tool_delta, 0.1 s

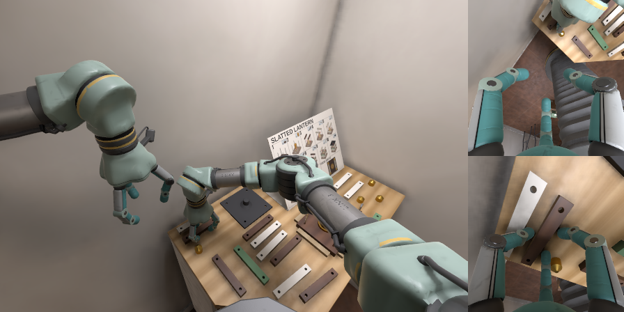R -113 646 412, 0 100 0, 64 0 -77, 44, tips 0 -30 147, 26 15 146, -27 15 147. L -194 351 289, 0 100 0, 93 0 36, 63, tips 0 40 147, 34 -20 147, -34 -20 147. Base. Camera 665, 0 61 79, 100 0 0

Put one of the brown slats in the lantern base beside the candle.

R500500503500500500494t500502499i498498500m503499499 L500500500500500500501t500501500i500500500m500500500 B500500500
